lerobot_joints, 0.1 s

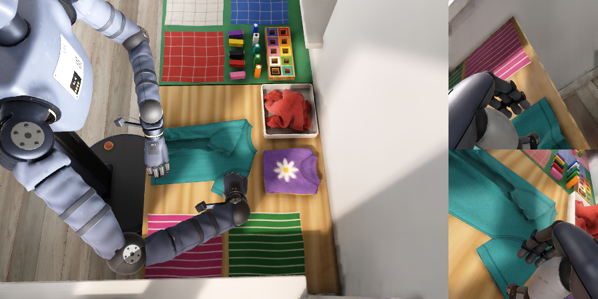R joints 55 45 -79 71 112 -56 -82, 522 -220 823, -1 3 -100, 2 100 3, 36, tips 15 21 124, 21 72 125, 4 72 125, -13 73 122, -28 75 109. L joints 25 14 -74 107 36 -62 -12, 273 -122 824, 0 -2 -100, -2 100 -2, 34, tips 15 -22 124, 21 -71 125, 4 -71 125, -12 -72 121, -28 -74 109. Torso joints 774. Base. Camera 488 -535 1985, 2 37 -93, 100 -3 1
{"right_j1.pos": 54.6, "right_j2.pos": 45.0, "right_j3.pos": -79.0, "right_j4.pos": 71.0, "right_j5.pos": 112.3, "right_j6.pos": -56.3, "right_j7.pos": -81.5, "right_grip.pos": 37, "right_thumb_x.pos": 15.2, "right_thumb_y.pos": 21.5, "right_thumb_z.pos": 124.3, "right_index_x.pos": 20.6, "right_index_y.pos": 72.4, "right_index_z.pos": 125.1, "right_middle_x.pos": 4.0, "right_middle_y.pos": 72.1, "right_middle_z.pos": 125.0, "right_ring_x.pos": -12.5, "right_ring_y.pos": 73.1, "right_ring_z.pos": 121.7, "right_little_x.pos": -28.0, "right_little_y.pos": 74.9, "right_little_z.pos": 109.1, "left_j1.pos": 25.1, "left_j2.pos": 13.9, "left_j3.pos": -74.5, "left_j4.pos": 107.1, "left_j5.pos": 35.9, "left_j6.pos": -62.5, "left_j7.pos": -12.3, "left_grip.pos": 35, "left_thumb_x.pos": 15.3, "left_thumb_y.pos": -22.4, "left_thumb_z.pos": 123.9, "left_index_x.pos": 21.1, "left_index_y.pos": -70.8, "left_index_z.pos": 125.4, "left_middle_x.pos": 4.4, "left_middle_y.pos": -71.4, "left_middle_z.pos": 125.2, "left_ring_x.pos": -12.1, "left_ring_y.pos": -72.2, "left_ring_z.pos": 121.2, "left_little_x.pos": -27.9, "left_little_y.pos": -73.7, "left_little_z.pos": 109.4, "t1.pos": 774.4, "forward.pos": 0.0, "left.pos": 0.0, "turn_left.pos": 0.0}

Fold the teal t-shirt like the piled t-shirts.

{"right_j1.pos": 54.2, "right_j2.pos": 42.2, "right_j3.pos": -78.5, "right_j4.pos": 66.4, "right_j5.pos": 112.6, "right_j6.pos": -57.1, "right_j7.pos": -84.6, "right_grip.pos": 37, "right_thumb_x.pos": 14.8, "right_thumb_y.pos": 21.6, "right_thumb_z.pos": 124.3, "right_index_x.pos": 20.6, "right_index_y.pos": 72.6, "right_index_z.pos": 125.1, "right_middle_x.pos": 4.1, "right_middle_y.pos": 72.2, "right_middle_z.pos": 124.7, "right_ring_x.pos": -12.5, "right_ring_y.pos": 73.0, "right_ring_z.pos": 121.7, "right_little_x.pos": -27.9, "right_little_y.pos": 74.8, "right_little_z.pos": 109.1, "left_j1.pos": 24.2, "left_j2.pos": 12.1, "left_j3.pos": -75.5, "left_j4.pos": 104.4, "left_j5.pos": 34.8, "left_j6.pos": -60.6, "left_j7.pos": -12.9, "left_grip.pos": 35, "left_thumb_x.pos": 15.4, "left_thumb_y.pos": -22.1, "left_thumb_z.pos": 123.9, "left_index_x.pos": 21.1, "left_index_y.pos": -71.0, "left_index_z.pos": 126.1, "left_middle_x.pos": 3.9, "left_middle_y.pos": -72.0, "left_middle_z.pos": 125.1, "left_ring_x.pos": -12.1, "left_ring_y.pos": -73.0, "left_ring_z.pos": 121.2, "left_little_x.pos": -27.8, "left_little_y.pos": -74.0, "left_little_z.pos": 109.4, "t1.pos": 774.4, "forward.pos": 0.0, "left.pos": 0.0, "turn_left.pos": 0.0}
